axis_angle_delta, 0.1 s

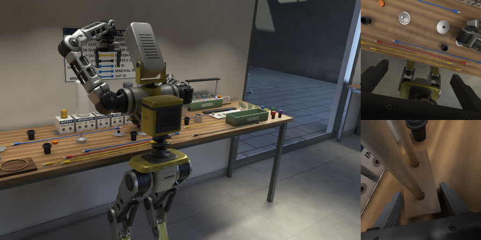R 473 -231 20, 32 -63 -71, -90 -45 0, 66. L 331 86 452, 0 0 -100, 0 -100 0, 110. Base. Camera -1235 820 727, 74 -59 -31, -61 -79 7

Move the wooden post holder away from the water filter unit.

right position: 0.0 0.0 0.0; gripper: 5.9
left position: 0.0 0.0 0.0
base: 0.0 0.0 0.0
